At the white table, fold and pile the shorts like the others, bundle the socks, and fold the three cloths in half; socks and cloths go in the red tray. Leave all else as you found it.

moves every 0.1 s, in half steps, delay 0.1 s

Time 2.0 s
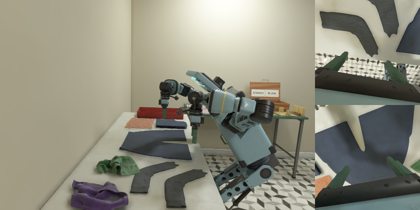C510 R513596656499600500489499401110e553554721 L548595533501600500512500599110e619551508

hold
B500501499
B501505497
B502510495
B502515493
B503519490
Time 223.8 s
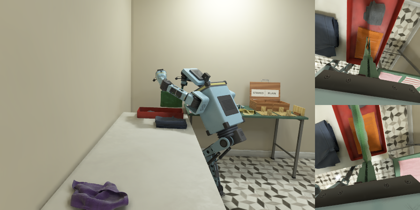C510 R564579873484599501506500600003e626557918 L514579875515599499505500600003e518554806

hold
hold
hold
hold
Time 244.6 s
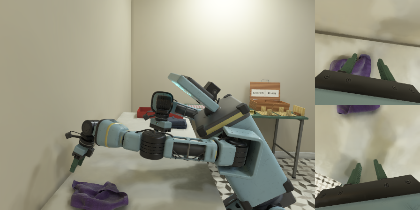C510 R500601520489599492437500577036e509563600 L405622499460591505513500599060e496578462

L475546499500500504500
L478550500
L487556497500500504500
L496558500
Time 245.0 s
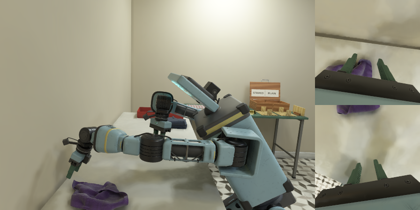C510 R500601520489599492437500577036e509563600 L400631499458590506513500599055e495583466

L499552498
L502542499
L501524502
hold
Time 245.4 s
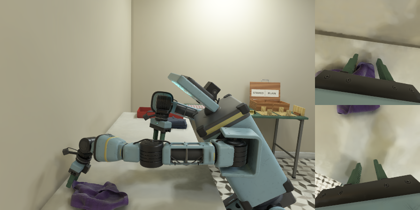C510 R500601520489599492437500577036e509563600 L400642499456590506513500599054e495589466

hold
hold
hold
L502504499
L502510499
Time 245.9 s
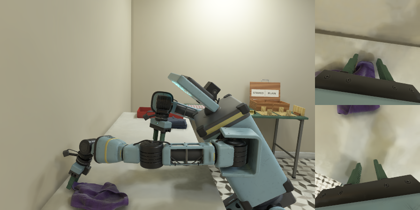C510 R500601520489599492437500577036e509563600 L400643499456590506513500599054e495589466

L500514500
L500514500
L500514500
L502512499
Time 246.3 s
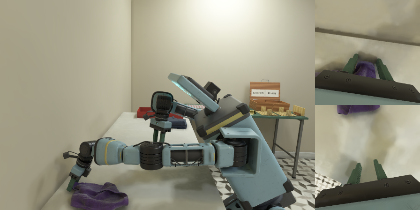C510 R500601520489599492437500577036e509563600 L400646499456590506513500599054e495591466

L502512499
hold
hold
L502510499499500498492
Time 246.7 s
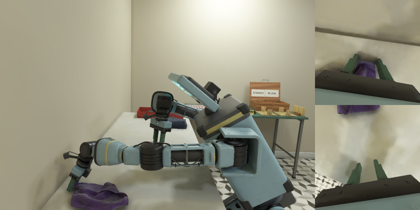C510 R501601520489599492437500577036e509563600 L400646499456589507513499599054e495591465

L502508499499500498485
hold
L500508496497500499497
hold
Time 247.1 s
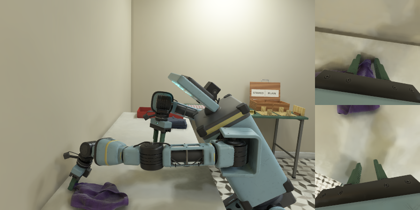C510 R501601520489599492437500577036e510563600 L400646499456590507513499599038e495591465

L500508496497500499490
L500508496497500499490
L498508492497500499492
hold
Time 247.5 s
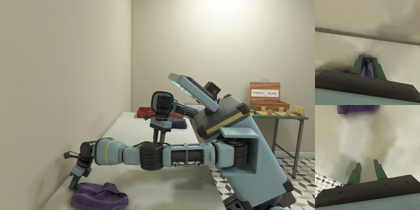C510 R501600520489599492437500577036e510563600 L400646500456590507514499599028e495591466

L500508491497498499500
hold
hold
hold
L498508492497500499492
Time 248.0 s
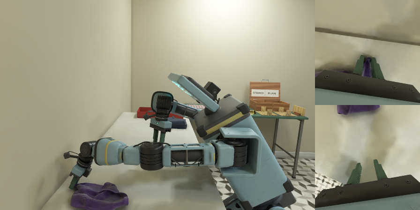C510 R501600520489599492437500577036e509563600 L400646500456590507513499599021e495591465

hold
hold
hold
L500508491497498499493
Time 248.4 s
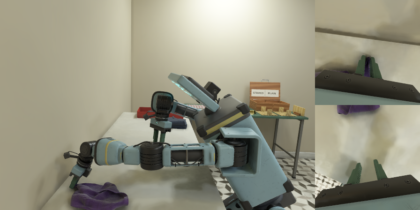C510 R501600520489599492437500577036e510563600 L400646500456590507514499599014e495591466

L500508491497498499493
hold
L498508492499500498495
hold
